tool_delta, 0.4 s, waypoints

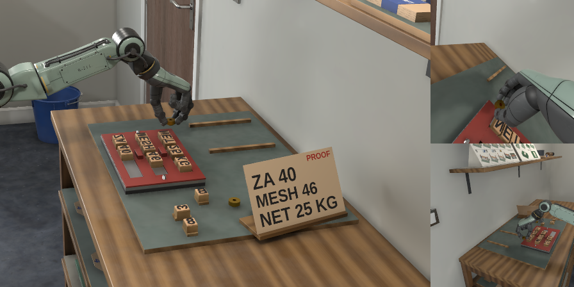R -86 740 1802, 4 100 1, 86 -4 51, 18, tips 19 39 148, 31 77 150, 8 75 149, -14 52 67. Base. Camera 819, 2 41 91, 100 -5 0

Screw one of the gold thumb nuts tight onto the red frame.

R523431491501503453485t501515495i499491497m500493497r500499500 B500500500
